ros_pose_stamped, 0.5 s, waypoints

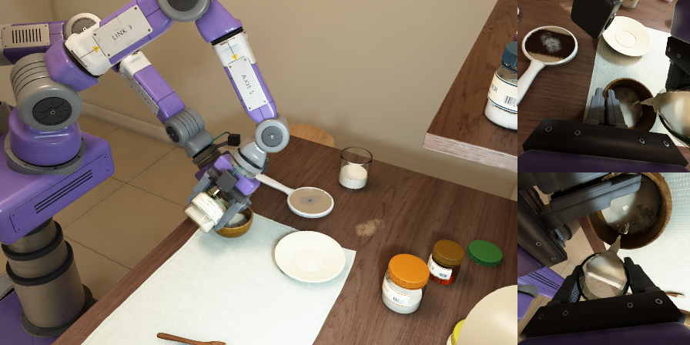R 133 -458 86, -46 43 -78, -7 -89 -45, 72. L 240 -482 41, -5 -72 -69, -100 2 5, 8. Camera -473 -918 717, 72 40 -57, 49 -87 2
right_pose: {position: {x: 0.1329, y: -0.4576, z: 0.0857}, orientation: {x: -0.942, y: -0.021, z: 0.237, w: 0.236}}
right_gripper: {position: 0.0717}
left_pose: {position: {x: 0.2397, y: -0.4817, z: 0.0406}, orientation: {x: 0.651, y: -0.651, z: 0.259, w: 0.294}}
left_gripper: {position: 0.0079}

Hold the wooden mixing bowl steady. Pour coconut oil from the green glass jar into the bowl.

right_pose: {position: {x: 0.1337, y: -0.4576, z: 0.0872}, orientation: {x: -0.969, y: -0.037, z: 0.143, w: 0.200}}
right_gripper: {position: 0.0615}
left_pose: {position: {x: 0.2397, y: -0.4818, z: 0.0401}, orientation: {x: 0.651, y: -0.651, z: 0.259, w: 0.294}}
left_gripper: {position: 0.0005}
